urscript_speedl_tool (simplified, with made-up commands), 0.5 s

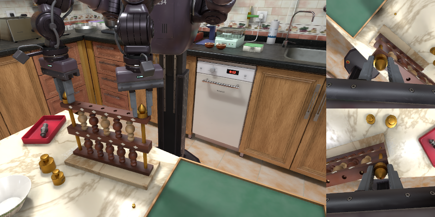R -298 272 565, 0 100 0, -86 0 52, 27. L -59 272 477, 0 100 0, -97 0 -23, 27. Base. Camera 512, 0 48 87, 100 1 0

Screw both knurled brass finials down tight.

right: speedl(in_tool([0.001, 0.001, 0.001, 0.00, 0.00, 0.00]), a=5)
right: rq_move(148)
left: speedl(in_tool([0.000, 0.001, 0.000, 0.00, 0.00, 0.00]), a=5)
left: rq_move(148)
set_base([0.000, 0.000, 0.000])
